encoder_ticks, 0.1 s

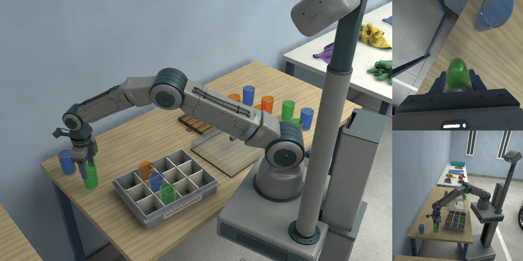R joints -23 58 -8 64 8 59 -6, 682 220 98, 0 0 -100, 37 -93 0, 55. Torso joints 599. Base. Camera -216 977 1076, 41 -69 -59, -86 -51 -1
1781,2706,1958,2772,2137,2720,1976,55,599,0,0,2048

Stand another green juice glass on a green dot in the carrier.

1779,2650,1956,2775,2130,2773,1980,47,599,0,0,2048
